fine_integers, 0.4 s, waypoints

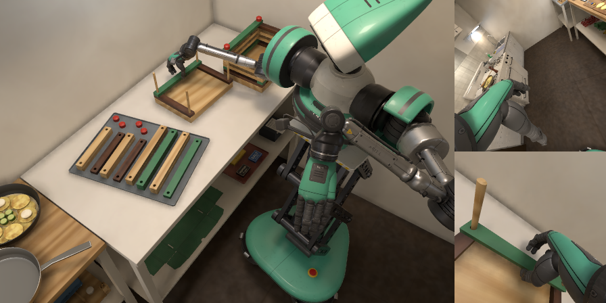R 81 -783 79, -2 0 -100, 15 -99 0, 42, tips 15 19 124, 24 76 125, 7 76 125, -10 40 64, -21 38 59. L 409 198 450, 0 1 -100, -87 -50 0, 96, tips 15 12 123, 21 -106 124, 4 -106 125, -13 -107 122, -28 -104 102. Base. Camera 851 445 1244, -41 -48 -77, -74 67 -3
8080,-78266,7891,31301,2287,-387,4207,1502,1860,12412,2392,7568,12498,656,7566,12517,-995,4034,6404,-2111,3827,5903,40922,19814,45037,-27096,15719,115,9600,1512,1200,12309,2106,-10571,12422,400,-10626,12528,-1251,-10686,12156,-2812,-10443,10218,0,0,0

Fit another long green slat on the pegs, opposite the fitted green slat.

4204,-82609,21353,31142,-4553,-29,4229,1502,1760,12412,2389,7610,12496,654,7588,12515,-1002,4065,6544,-2058,3822,5887,40902,19825,45046,-27098,15722,115,9600,1512,1200,12309,2106,-10571,12422,400,-10625,12528,-1251,-10686,12156,-2812,-10443,10218,-10,2,3
